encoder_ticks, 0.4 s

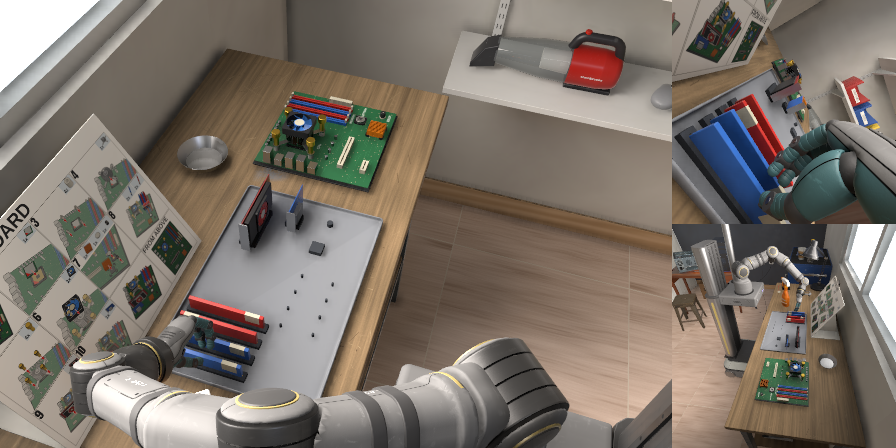R joints -43 69 -46 83 -5 66 99, 474 -63 58, -29 -25 -92, 1 -97 26, 14, tips 13 25 104, 20 52 105, 5 52 105. Torso joints 583. Base. Camera 157 345 926, 18 -63 -76, -95 -31 3
1563,2830,1519,2994,1992,2804,3171,14,13,25,104,20,52,105,5,52,105,583,0,0,2048

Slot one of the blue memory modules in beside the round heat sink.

1563,2833,1521,2992,1993,2803,3173,14,13,26,104,20,53,105,5,53,105,583,0,0,2048
